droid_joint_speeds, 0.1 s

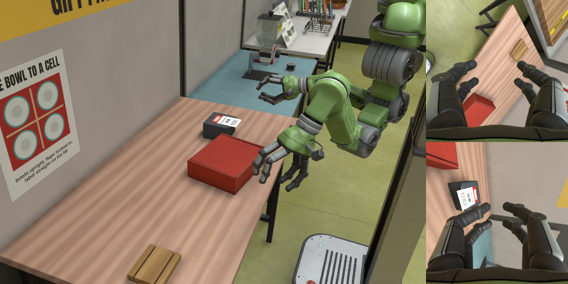R joints -47 -43 58 103 -29 -76 67, 490 -18 248, 95 1 -31, 31 0 95, 21, tips 19 -18 146, 18 18 147, -18 18 146, -18 -18 146. L joints 67 -27 82 84 73 -149 -137, 292 557 266, 35 32 -88, 66 58 47, 70, tips 19 43 147, 18 -43 146, -18 -44 146, -18 43 147. Torso joints 707. Base. Camera 146 1339 830, 32 -80 -51, -92 -39 3

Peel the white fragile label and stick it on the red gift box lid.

[0.00, 0.00, 0.00, 0.00, 0.00, 0.00, 0.00, 0.84, 0.000, 0.000, 0.000, 0.000, 0.000, 0.000, 0.000, 0.000, 0.000, 0.000, 0.000, 0.000, 0.00, 0.00, 0.00, 0.00, 0.00, 0.00, 0.00, 0.45, 0.000, 0.000, 0.000, 0.000, 0.000, 0.000, 0.000, 0.000, 0.000, 0.000, 0.000, 0.000, 0.000, 0.004, -0.063, 0.01]
